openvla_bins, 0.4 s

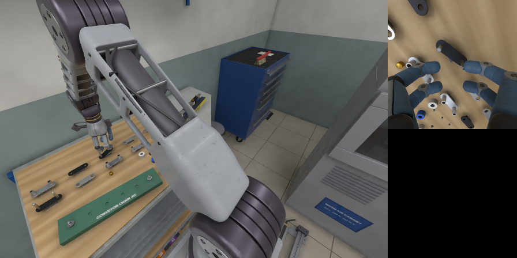R -407 74 735, -1 76 65, -32 -62 72, 34, tips 18 -25 131, 18 25 130, -18 25 131, -18 -25 131. Base. Camera 604, 0 -76 -65

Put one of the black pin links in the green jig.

124 129 127 128 89 95 68 128 128 128 128 128 128 128 128 128 128 128 128 128 128 128
